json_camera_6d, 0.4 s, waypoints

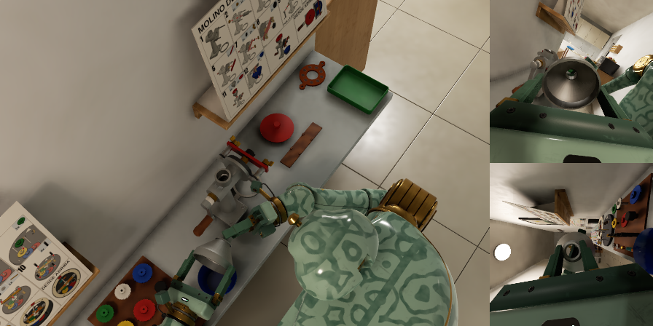R -44 175 1396, -87 40 -30, -16 35 92, 31. L -79 238 1367, 46 -80 38, 83 24 -50, 99. Base. Camera 2315, -7 -47 -88
{"right": {"position": [-0.044, 0.175, 1.396], "rotation": [-0.474, -0.847, 0.239, -0.158, 0.349, 0.924], "gripper": 0.031}, "left": {"position": [-0.079, 0.238, 1.367], "rotation": [-0.308, -0.549, -0.777, 0.831, 0.243, -0.500], "gripper": 0.099}, "base": [0.000, 0.000, 0.000]}

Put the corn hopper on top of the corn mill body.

{"right": {"position": [-0.043, 0.175, 1.396], "rotation": [-0.474, -0.847, 0.239, -0.158, 0.349, 0.923], "gripper": 0.053}, "left": {"position": [-0.079, 0.238, 1.367], "rotation": [-0.307, -0.549, -0.778, 0.831, 0.243, -0.500], "gripper": 0.089}, "base": [0.000, 0.000, 0.000]}
